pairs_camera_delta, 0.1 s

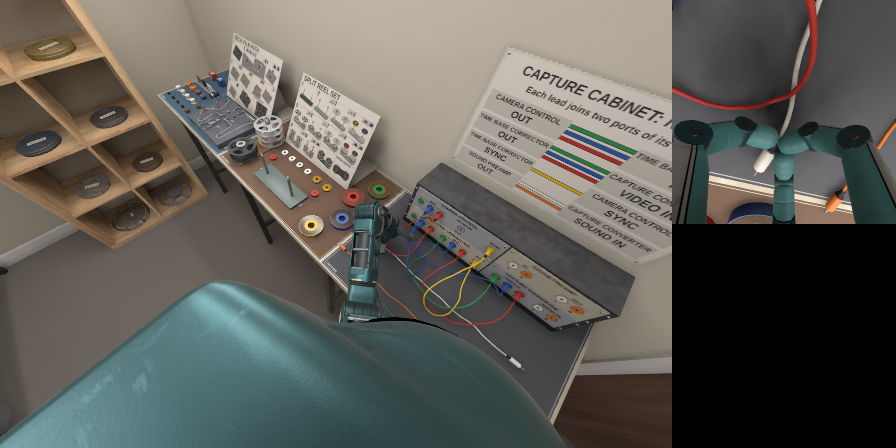R 146 71 838, 0 55 84, -85 44 -29, 4, tips 0 -15 136, 3 2 136, -10 6 135. Base. Camera 1614, 0 -55 -84

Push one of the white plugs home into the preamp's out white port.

position x=-28 y=+24 z=-40 rotation rx=+0.0 ry=+2.7 rz=+4.2 grip=-4 thumb thumb_x=+0 thumb_y=+5 thumb_z=-2 index index_x=-5 index_y=-3 index_z=-4 middle middle_x=+3 middle_y=-2 middle_z=-2 | base forward=+0 left=+0 turn_left=+0.0
